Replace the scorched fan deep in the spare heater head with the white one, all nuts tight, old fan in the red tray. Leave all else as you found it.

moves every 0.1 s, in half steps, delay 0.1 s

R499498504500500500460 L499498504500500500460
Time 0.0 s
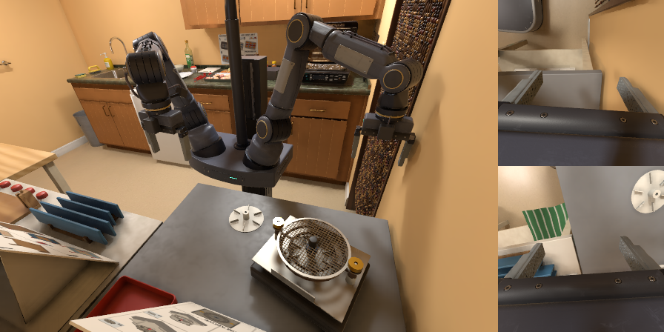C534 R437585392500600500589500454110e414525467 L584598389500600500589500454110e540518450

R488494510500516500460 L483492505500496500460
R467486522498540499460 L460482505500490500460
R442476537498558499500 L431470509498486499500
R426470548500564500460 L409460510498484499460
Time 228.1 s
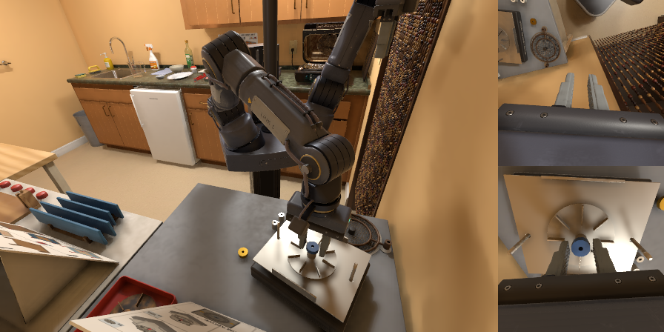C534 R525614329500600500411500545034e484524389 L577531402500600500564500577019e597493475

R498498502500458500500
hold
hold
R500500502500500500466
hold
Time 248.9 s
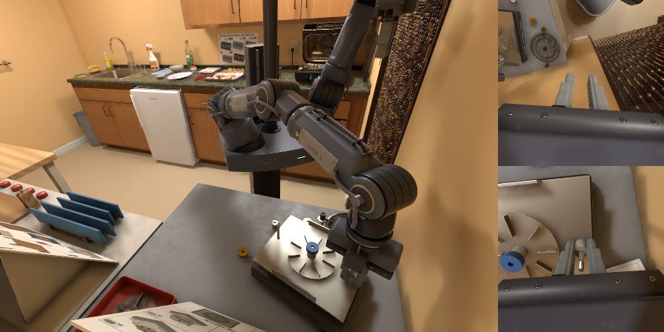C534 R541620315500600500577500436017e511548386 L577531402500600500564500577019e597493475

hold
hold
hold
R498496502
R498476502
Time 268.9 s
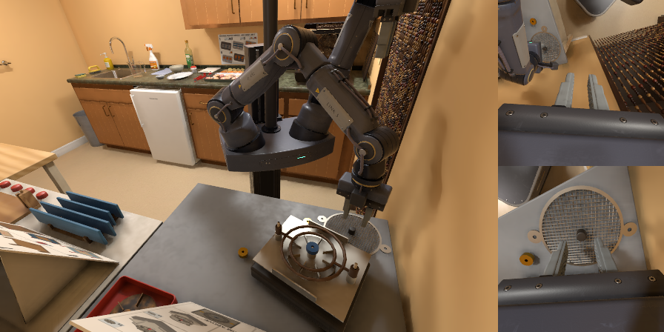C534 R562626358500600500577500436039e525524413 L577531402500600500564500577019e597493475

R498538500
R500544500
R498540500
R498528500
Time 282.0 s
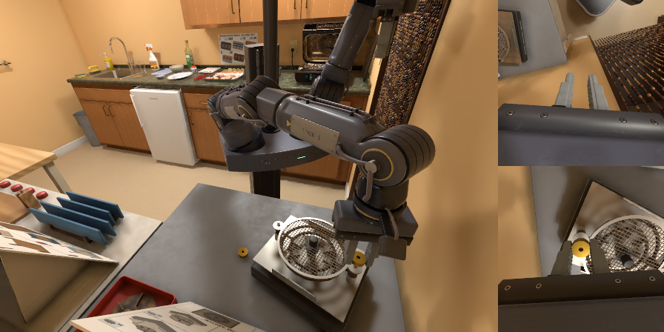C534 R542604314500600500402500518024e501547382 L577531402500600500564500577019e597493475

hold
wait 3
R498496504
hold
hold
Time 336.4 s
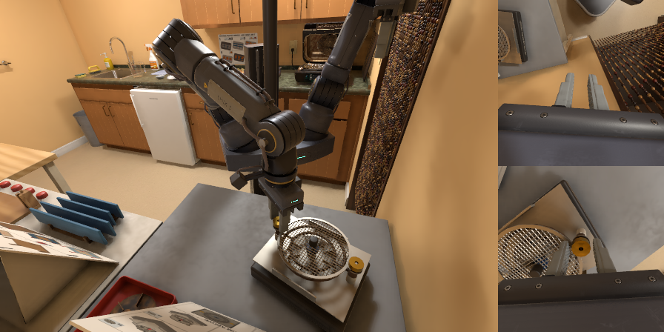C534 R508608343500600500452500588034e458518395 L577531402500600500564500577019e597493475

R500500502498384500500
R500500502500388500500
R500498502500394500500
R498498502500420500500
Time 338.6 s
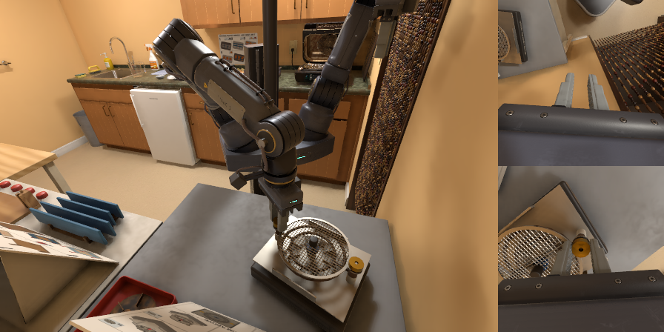C534 R508608343500600500471500596025e458518395 L576531402501600500564500577019e597493475

R500498502500616500500
R500498502500616500500
R500498502500614500500
R500498502500616500500e519490508
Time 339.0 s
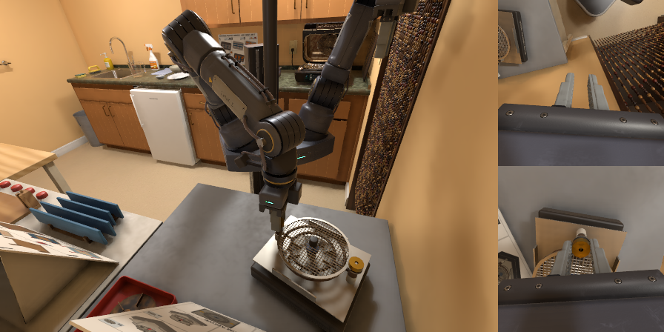C534 R508608343500600500553500585025e463514397 L577531402501600500564500577019e597493475

R500498502500614500500
R500498502500616500500
R500498502498614500500
R500498502498612500500
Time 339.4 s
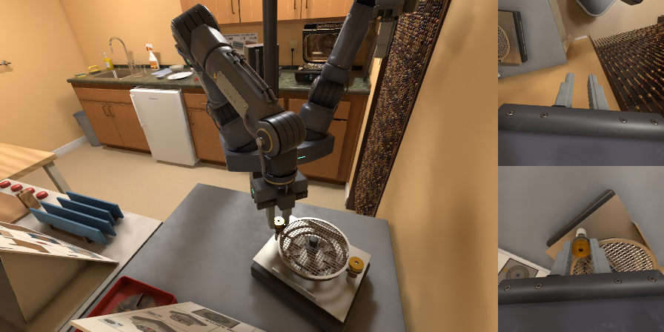C534 R508608343500600500598500518025e468512399 L577531402501600500564500577019e597493475

R500498502500614500500
R500498502500618498500
R500498502500616498500
R500498502500614500500
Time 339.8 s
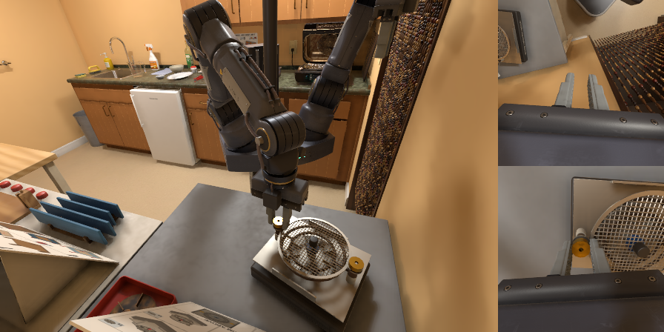C534 R508608343500600500579500439025e474509402 L577531402501600500564500577019e597493475

R498498502500612500500
R498498502500616500500
R498498502500616500500
R498498502500612500500e529496507
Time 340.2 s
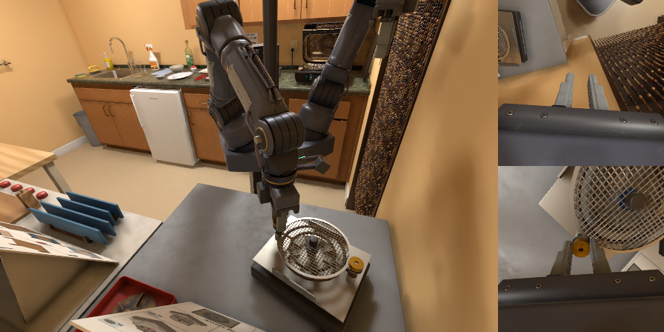C534 R508608343500600500509500400025e480508404 L577531402501600500564500577019e597493475

R498498502500608500500
R498498502500580500500
R498498502500542500500
hold
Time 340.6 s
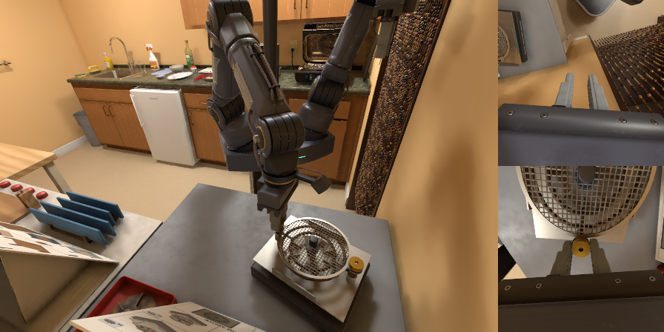C534 R508608343500600500446500416025e486507406 L577531402501600500564500577019e597493475

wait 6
R496498504500500500510
R496498504500500500508
hold
hold
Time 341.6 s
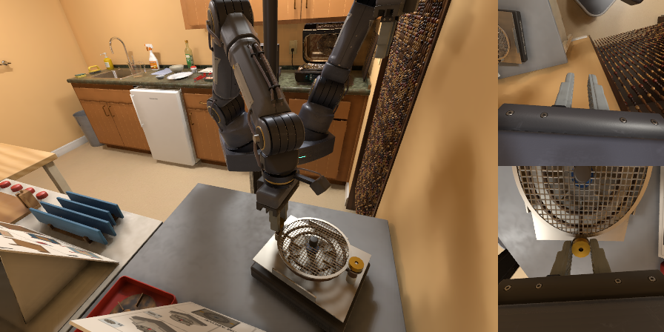C534 R508608343500600500444500417025e487507406 L577531402500600500564500577019e597493475

R498498502
hold
R500498500500478500500
R500498502500438500500
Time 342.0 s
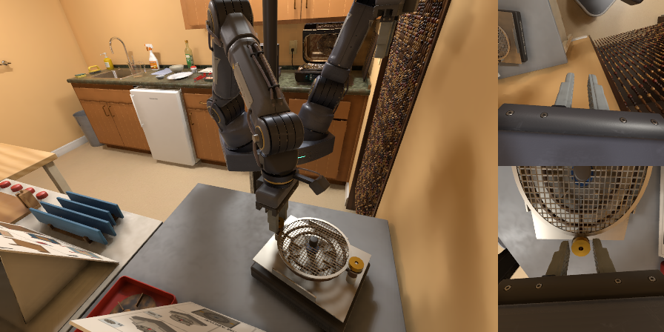C534 R508608343500600500445500416033e487507406 L577531402500600500564500577019e597493475

R498498502500406500500
R498498502500392500500
R500498502500388500500
R500500502498384500500
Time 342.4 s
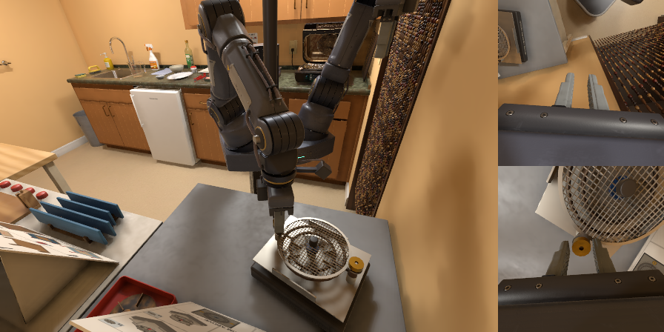C534 R508608343500600500509500400033e482507404 L577531402500600500564500577019e597493475

R500500502498384500500
R498498502500386500500
R498498502500388500500e466514486
R498498500500386500500
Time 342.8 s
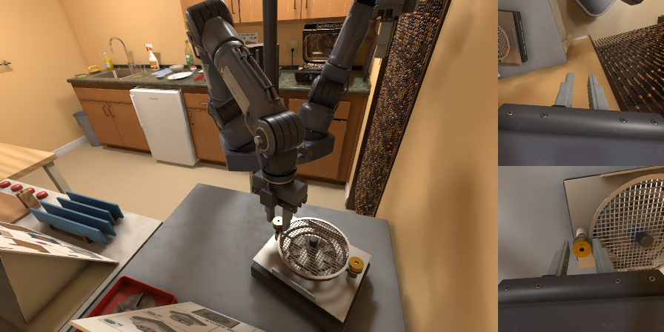C534 R508608343500600500580500440033e475508402 L577531402500600500564500577019e597493475

R498498502500384502500
R500498502500386502500
R500500502500386500500
R500500502500386500500
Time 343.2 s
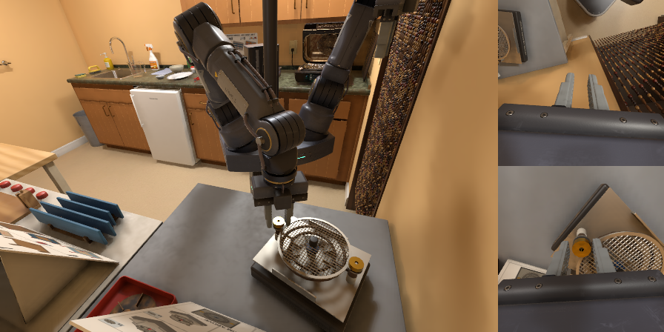C534 R508608343500600500598500520033e469511400 L577531402500600500564500577019e597493475

R498500502500386500500
R500498502500386500500
R500498502500386500500
R500498502500386500500
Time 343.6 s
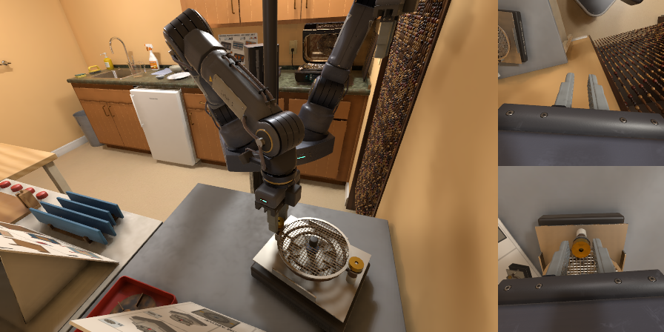C534 R508608343500600500552500586033e464514398 L577531402500600500564500577019e597493475

R498500502500384500500e472520485
R498500502498386500500
R500500502498386500500
R500498502500386500500
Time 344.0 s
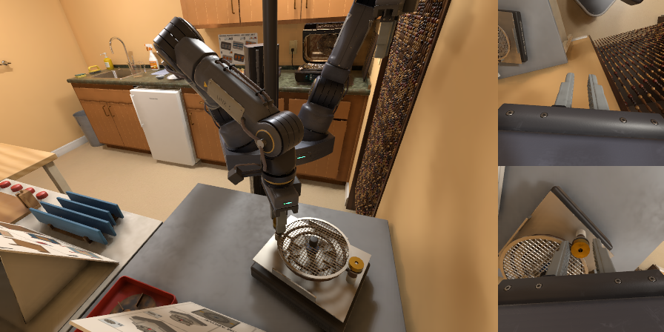C534 R508608343500600500471501596033e458517395 L577531402500600500564500577019e597493475

R500498502500384502500
R500498502500386500500
R500498502500386500500
R498498500500394500500
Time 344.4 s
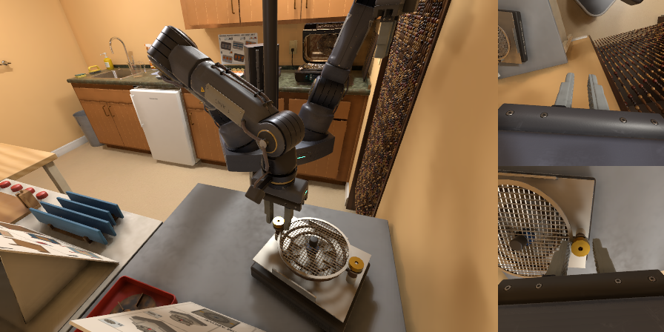C534 R508608343500600500410500543033e454521393 L577531402500600500564500577019e597493475

R498500502498420500500
R500500504500460500500
hold
R500498502500500500500
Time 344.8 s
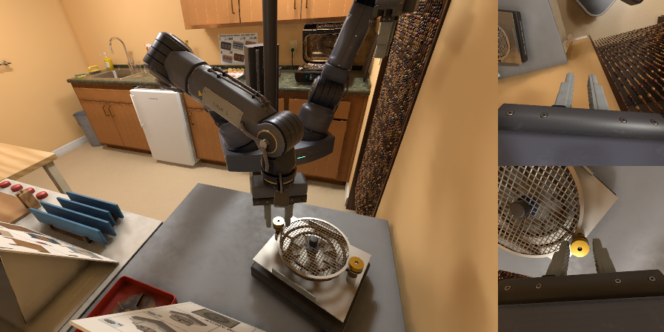C534 R508608343500600500400500498033e452523392 L577531402501600500564500577019e597493475

R500498502500500500467
hold
hold
hold
hold
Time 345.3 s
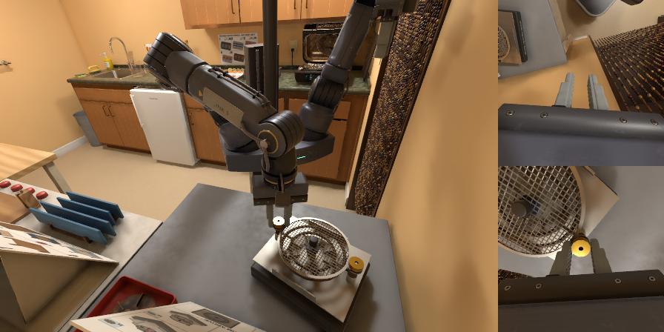C534 R508608343500600500400500497026e452523392 L577531402501600500564500577019e597493475

hold
R498498500498522500500e498502498
R498500500498562500500
R498500502500594500500
R498500502500608500500
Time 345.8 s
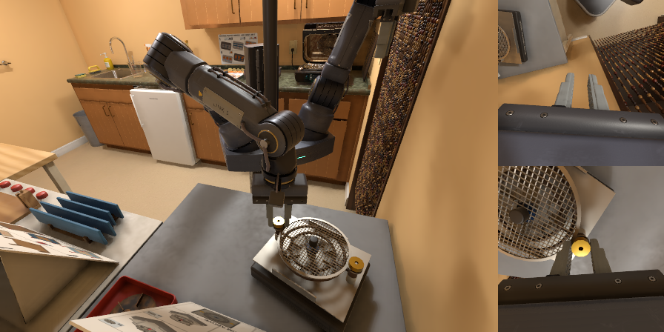C534 R508608343500600500401500517026e452523392 L577531402501600500564500577019e597493475

R498500502500614500500
R496500502500616500500
R496500502500616500500
R496500502500616500500
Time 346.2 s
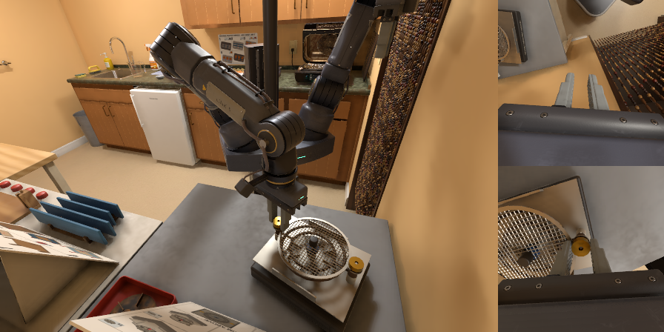C534 R508608343500600500444500583026e457519394 L577531402501600500564500577019e597493475

R496500502500616500500
R496500502500616500500
R496498502500616500500
R496500502500616500500e519488508
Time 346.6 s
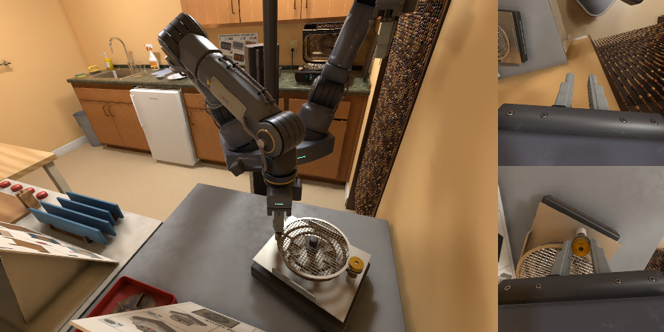C534 R508608343500600500523500597026e461515396 L577531402501600500564500577019e597493475

R496500504500614500500
R496500504500618500500
R496500504500616500500
R496498504502614500500
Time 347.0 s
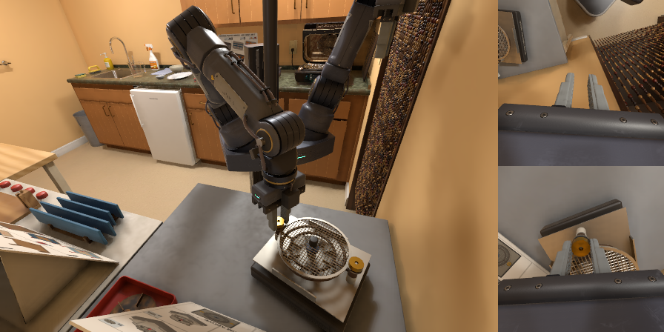C534 R508608343500600499588500548026e466512398 L577531402501600500564500577019e597493475

R496498504502614500500
R498498504500614500500
R498498504500614500500
R498500504500614500500
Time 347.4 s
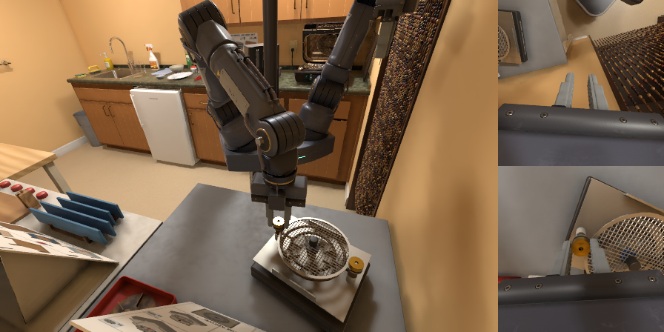C534 R508608343500600499594500466026e472510401 L577531402501600500564500577019e597493475

R498500504500616498500
R498498504500616498500
R498498504500614500500e525496509
R498498504500614500500
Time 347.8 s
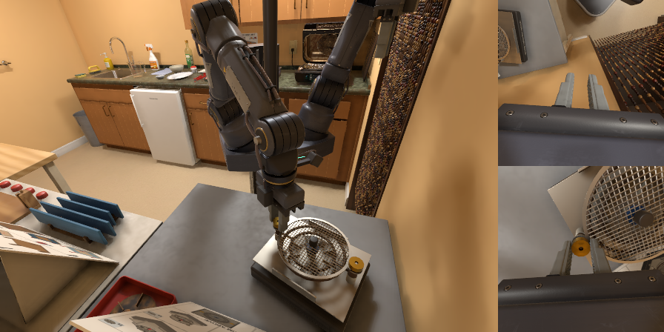C534 R508608343500600500538500408026e479508403 L577531402501600500564500577019e597493475

R498498504500610500500
R500498502500606500500
R500498502500580500500
R500498502500540500500
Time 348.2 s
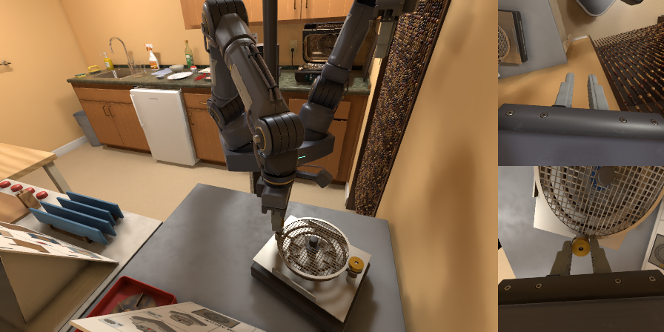C534 R508608343500600500460500408026e485507405 L577531402501600500564500577019e597493475

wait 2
R498498502500500500500
hold
R498498502500500500510
R498498502500500500508
hold
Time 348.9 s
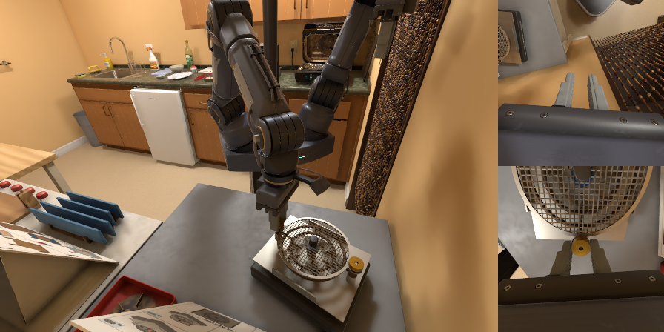C534 R508608343500600500444500417026e486507406 L577531402500600500564500577019e597493475

hold
R500500502500482500500
R500500502500454500500
R500498502500424500500
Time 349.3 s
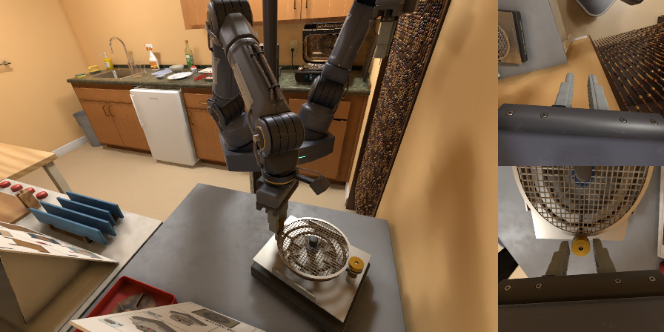C534 R508608343500600500448500414034e486507406 L577531402500600500564500577019e597493475

R498498502500402500500
R498498502500390500500
R498498502500386500500
R500498502500384500500
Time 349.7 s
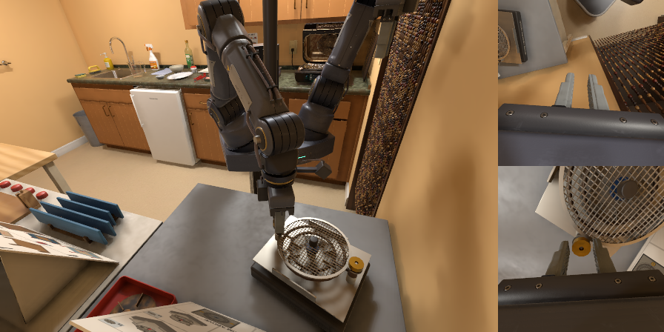C534 R508608343500600500511500401034e480508404 L577531402500600500564500577019e597493475

R500500502500384500500
R500500500500386500500
R498498500500386500500
R498498502500386500500
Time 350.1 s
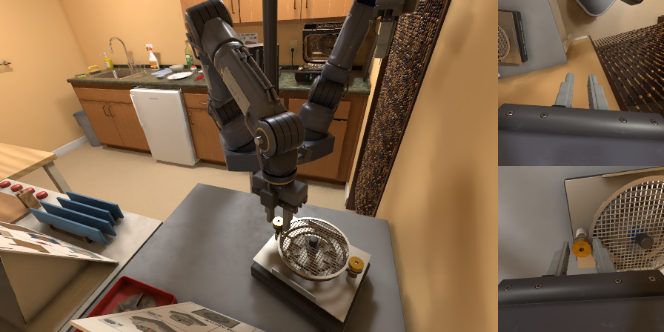C534 R508608343500600500582500442034e474509402 L577531402500600500564500577019e597493475

R500498504500386500500e468514486
R500498502500386500500
R498498502500384500500
R498500502500384500500
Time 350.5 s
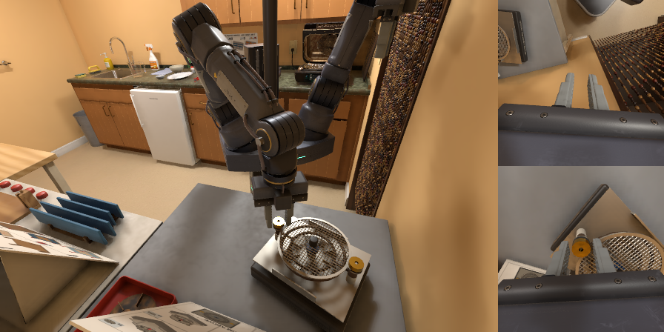C534 R508608343500600500598500521034e468511399 L577531402500600500564500577019e597493475

R500500502500386500500
R500500502498388500500
R500498502498384500500
R500498502500386500500
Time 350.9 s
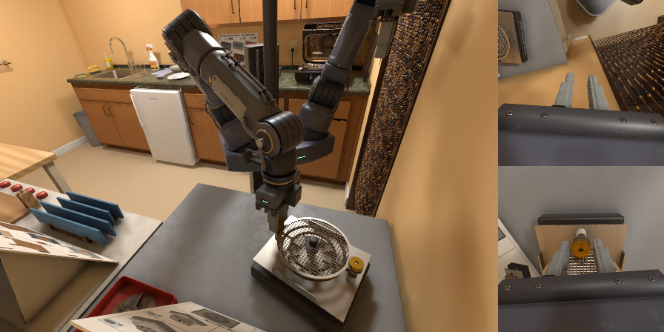C534 R508608343500600500550500587034e462514397 L577531402500600500564500577019e597493475

R500498502500386502500
R498500502500386502500
R500500502500384500500e474522487
R500498502500386500500
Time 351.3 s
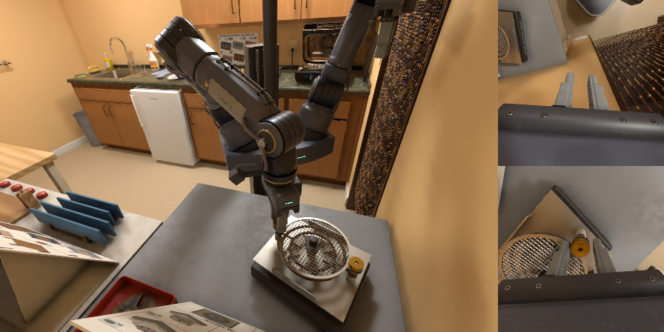C534 R508608343500600500469500595034e458517395 L577531402500600500564500577019e597493475

R498498502500386500500
R500498502500394500500
R498500502500408500500
R500498502498436500500
